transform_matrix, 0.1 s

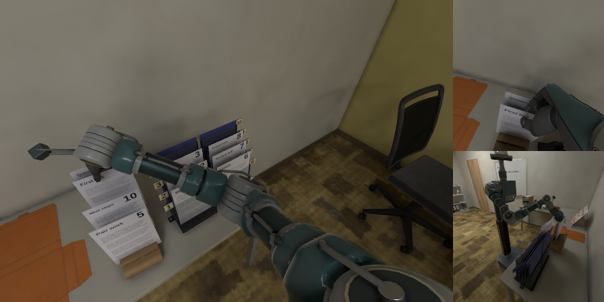R 652 66 307, 10 30 -95, 99 -16 5, 4, tips 15 34 124, 16 60 125, 6 44 74, -10 40 66, -22 39 59. Base. Camera 125 -45 770, 62 -38 -69, -52 -86 0
matrix: 0.132 0.987 0.095 0.652 0.942 -0.155 0.297 0.066 0.308 0.051 -0.950 0.307; gripper: 0.004; thumb: 0.015 0.034 0.124; index: 0.016 0.060 0.125; middle: 0.006 0.044 0.074; ring: -0.010 0.040 0.066; little: -0.022 0.039 0.059
base: 0.000 0.000 0.000

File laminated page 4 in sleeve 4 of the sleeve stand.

matrix: 0.132 0.987 0.095 0.652 0.942 -0.155 0.298 0.066 0.308 0.050 -0.950 0.307; gripper: 0.000; thumb: 0.014 0.038 0.124; index: 0.016 0.055 0.125; middle: 0.006 0.044 0.075; ring: -0.010 0.040 0.065; little: -0.021 0.039 0.059
